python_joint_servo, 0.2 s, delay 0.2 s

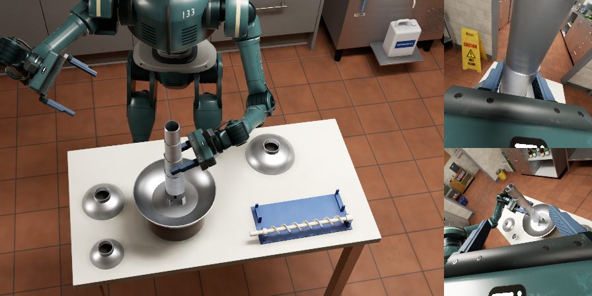R joints 74 39 -19 83 -73 94 -5, 517 -198 1291, 23 88 -42, 84 -40 -38, 110. L joints 35 16 -18 95 -102 66 -41, 558 33 1048, 36 -90 -27, -93 -37 0, 51. Torso joints 413. Base. Camera 1576 140 2470, -60 2 -80, -2 100 4
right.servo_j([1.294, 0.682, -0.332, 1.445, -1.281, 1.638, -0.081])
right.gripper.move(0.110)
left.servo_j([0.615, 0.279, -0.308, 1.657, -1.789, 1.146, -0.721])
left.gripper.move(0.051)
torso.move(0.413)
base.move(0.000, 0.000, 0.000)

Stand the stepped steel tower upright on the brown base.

right.servo_j([1.293, 0.683, -0.332, 1.447, -1.281, 1.637, -0.080])
left.servo_j([0.559, 0.280, -0.313, 1.640, -1.773, 1.109, -0.798])
left.gripper.move(0.041)
